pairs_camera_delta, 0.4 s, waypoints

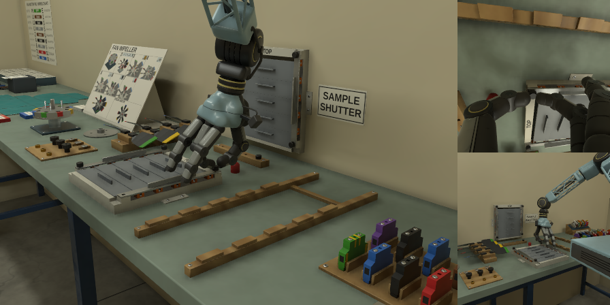R -31 31 1041, -19 93 31, -76 6 -65, 8, tips 0 -18 157, 30 99 174, 0 14 160, -30 99 174. Camera 1225, 0 -96 -29

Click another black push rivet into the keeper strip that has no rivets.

position x=+0 y=+14 z=+4 rotation rx=-0.1 ry=-0.1 rz=+0.1 grip=-8 thumb thumb_x=+0 thumb_y=+20 thumb_z=-13 index index_x=+0 index_y=-4 index_z=+2 middle middle_x=+0 middle_y=-34 middle_z=-27 ring ring_x=+0 ring_y=-3 ring_z=+2
